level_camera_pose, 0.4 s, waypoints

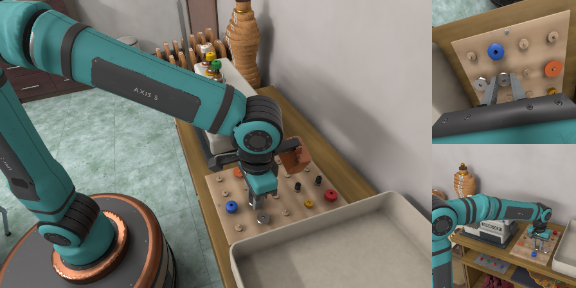R 51 510 357, -1 100 0, -29 0 96, 26. Camera 530, -5 67 74, 100 8 0
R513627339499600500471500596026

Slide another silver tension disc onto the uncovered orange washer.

R509595354500600500471500596000
